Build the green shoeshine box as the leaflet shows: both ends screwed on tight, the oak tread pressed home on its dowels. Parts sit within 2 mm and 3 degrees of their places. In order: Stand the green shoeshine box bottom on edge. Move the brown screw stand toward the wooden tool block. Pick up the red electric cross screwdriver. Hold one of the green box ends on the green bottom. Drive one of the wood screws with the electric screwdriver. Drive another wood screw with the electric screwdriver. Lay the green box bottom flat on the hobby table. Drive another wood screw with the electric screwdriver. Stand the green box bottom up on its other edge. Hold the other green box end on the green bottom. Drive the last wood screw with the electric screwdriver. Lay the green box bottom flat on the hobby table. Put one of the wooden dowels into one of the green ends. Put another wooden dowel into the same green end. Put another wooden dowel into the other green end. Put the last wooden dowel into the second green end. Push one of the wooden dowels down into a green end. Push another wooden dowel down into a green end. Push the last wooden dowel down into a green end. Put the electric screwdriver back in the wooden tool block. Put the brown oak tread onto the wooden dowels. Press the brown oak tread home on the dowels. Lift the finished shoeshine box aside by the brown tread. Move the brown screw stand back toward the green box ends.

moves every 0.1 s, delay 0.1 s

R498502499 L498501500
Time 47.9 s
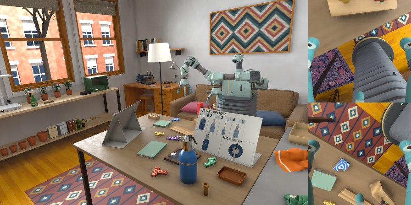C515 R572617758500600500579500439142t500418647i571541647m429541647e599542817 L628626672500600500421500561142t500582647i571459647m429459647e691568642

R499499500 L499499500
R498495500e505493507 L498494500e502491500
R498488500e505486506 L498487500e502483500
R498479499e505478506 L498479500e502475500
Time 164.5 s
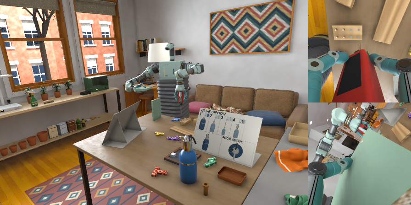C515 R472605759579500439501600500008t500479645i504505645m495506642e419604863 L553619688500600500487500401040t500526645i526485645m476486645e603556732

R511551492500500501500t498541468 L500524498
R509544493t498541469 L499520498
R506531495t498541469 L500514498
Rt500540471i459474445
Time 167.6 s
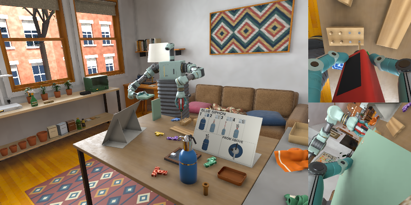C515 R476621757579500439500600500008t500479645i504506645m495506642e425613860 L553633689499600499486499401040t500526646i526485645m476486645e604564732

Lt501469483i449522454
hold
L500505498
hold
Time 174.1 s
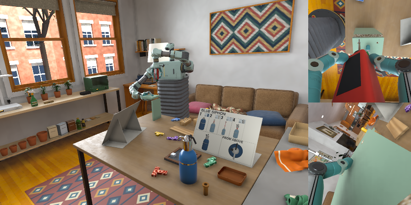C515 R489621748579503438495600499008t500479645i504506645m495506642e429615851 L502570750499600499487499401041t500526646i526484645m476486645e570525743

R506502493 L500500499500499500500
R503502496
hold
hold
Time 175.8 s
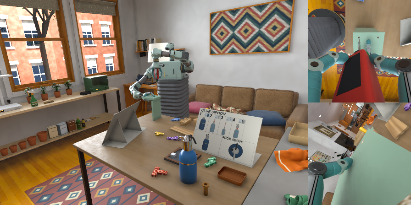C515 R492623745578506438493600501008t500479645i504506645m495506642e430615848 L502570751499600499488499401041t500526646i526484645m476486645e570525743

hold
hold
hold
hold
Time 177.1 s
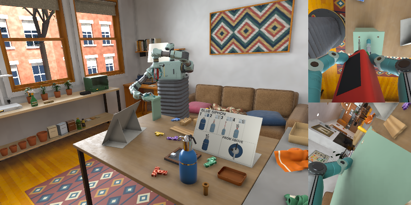C515 R492624745578508438491600502008t500478645i504505645m495505642e429613847 L502570751499600499488499401041t500526646i526484645m476486645e570525743

R499510499
R499510499503501503500
Rt499542470i463472448
hold
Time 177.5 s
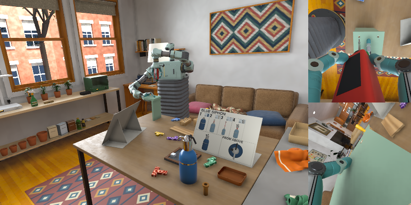C515 R492624745578511438489599504007t500477645i503504645m494504642e428612847 L502570751499600499488499401041t500526646i526484645m476486645e570525743

hold
hold
L500504497
L500508497
L500514497500500499500
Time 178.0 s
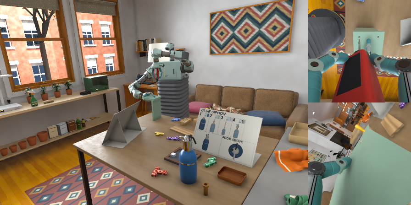C515 R492624745577511438489599504007t500477645i504503645m495504642e428612847 L502571751499600499488499401041t500526646i526484645m476486645e570525742

L500517497
L500517497
L500515497
L500514497
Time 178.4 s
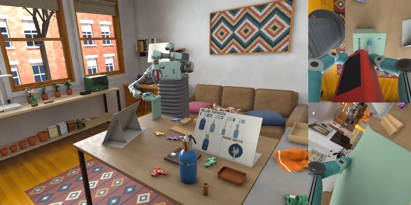C515 R492624745577511438489599504007t500477645i504503645m495504642e428612847 L502576750500600499488499401041t500526646i526484645m476486645e570528741

L500514498
L499513498
L499511498
hold
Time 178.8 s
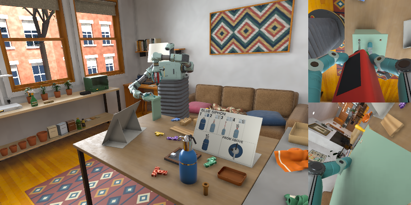C515 R492624745577511438489599504007t500477645i504503645m495504642e428612847 L502580750500600499488499401041t500526646i526484645m476486645e570531740

hold
hold
hold
L500502498
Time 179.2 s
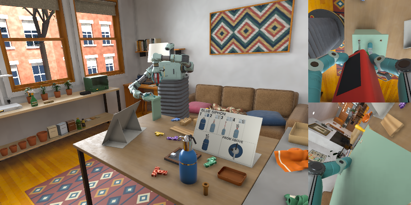C515 R492624745577511438489599504007t500477645i504503645m495504642e428612847 L502581750500600499488499401041t500526646i526484645m476486645e570532740

L500505498
L500508498
L500509497
L500510497
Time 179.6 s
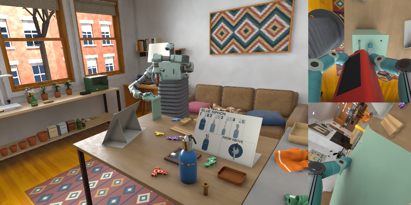C515 R492624745577511437489599504007t500477645i504503645m495504642e428612847 L502582751500600499488499401041t500526646i526484645m476486645e570533740

L499510497
hold
hold
L500510497
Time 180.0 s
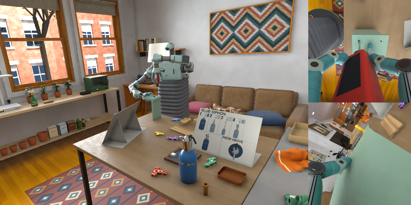C515 R492624745577512437489599504007t500477645i504503645m495504642e428612847 L502582750500600498488498401041t500526646i526484645m476486645e570533740

hold
L500510498
L500510498
Rt499543469i463472449 L500511498
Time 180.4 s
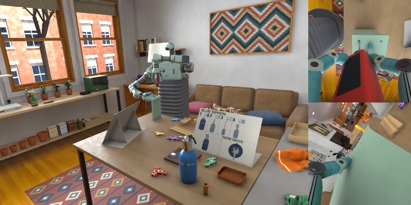C515 R492624745577511437489599504007t500477645i504503645m495504642e428612847 L502583751500600498489498401041t500526646i526484645m475486645e570533740

hold
hold
hold
L500510497
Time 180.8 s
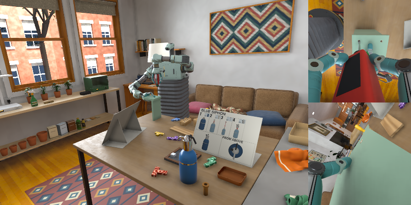C515 R492624745577512437489599504007t500476645i504503645m495504642e428612847 L502583751499600498489498401041t500526646i526484645m475486645e570533739

hold
L500510497
L499511497
hold
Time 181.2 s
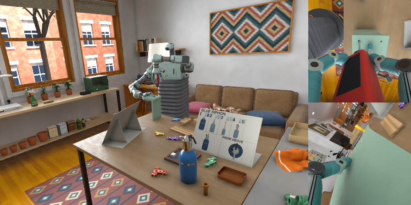C515 R492624745577512437489599504007t500476645i504503645m495504642e428612847 L502583750499600498489498401041t500526646i526484645m475486645e570534739

L500510498501501499500
L500510498
hold
hold
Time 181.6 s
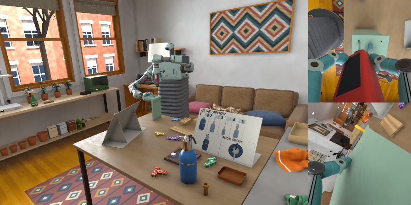C515 R492624745577512437489599504007t500476645i504503645m495504642e428612847 L502584750500600498489498401041t500526646i526484645m475486645e570534739

hold
hold
hold
hold
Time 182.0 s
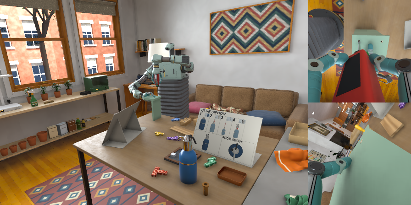C515 R492624745577512437489599504007t500476645i504503645m495504642e428612847 L502584750500600498489498401041t500526646i526484645m475486645e570534739

hold
hold
hold
L500505497
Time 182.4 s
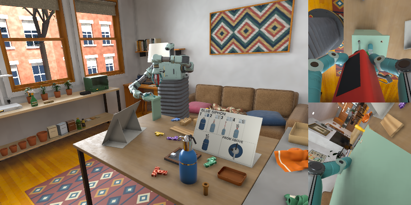C515 R492624745577512437489599504007t500476645i504503645m495504642e428612847 L502584750500600498489498401041t500526646i525484645m475486645e570534739

Rt499543470i463472450 L500501497
L500494498
L500486497t501470483i449523453m551520457
L506482491t501470483i449522454
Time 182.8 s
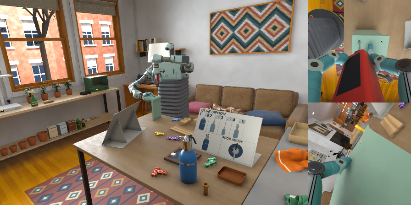C515 R492624745577512438489599504007t500476645i504503645m495504642e428612847 L502582750500600499488499401041t500526646i526484645m475486645e570533740

L513483482
L524495468
L533507456
R500509498 L540516448501500500500
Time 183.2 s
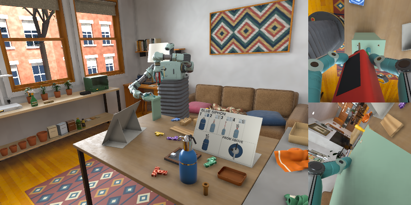C515 R492624745577512437489599504007t500476645i504503645m495504642e428612847 L509579743500600499488499401041t500526645i526484645m475486645e577530739

L542521446
L542524447
L540526448
L539529449
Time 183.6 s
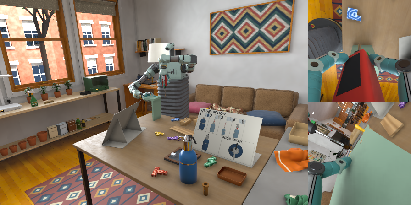C515 R492624745577512437488599504007t500476645i504503645m495504642e428612847 L523587726500600500488500401041t500526645i526484645m475486645e590535735

L538531451
L536535453
L535537454
Rt499543469i464473451m534480459 L534540455
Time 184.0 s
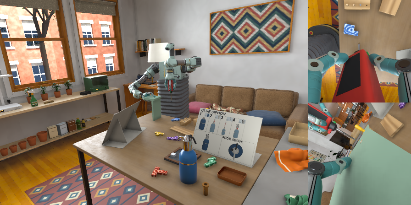C515 R492624745577512437488599504007t500476645i504503645m495504642e428612847 L535596713500600500488500401041t500526645i526484645m475486645e598540734

L534542456
L533545457
L533546457
L532546457
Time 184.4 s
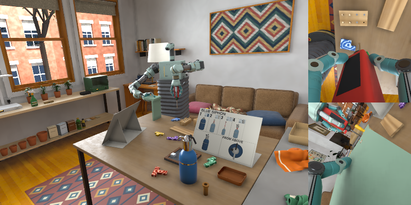C515 R492624745577512437488599504007t500476645i504503645m495504642e428612847 L546609699500600500488500401041t500526645i526484645m475486645e604548733

L532545458499500500500
L527539464
Rt499543470 L521531471
L512519481
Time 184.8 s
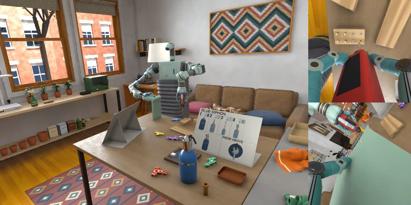C515 R492624745577512437488599504007t500476645i504503645m495504642e428612847 L558625686500600500488500401041t500526645i526484645m475486645e606558732

hold
hold
Rt499543470
Rt499543470i464472452
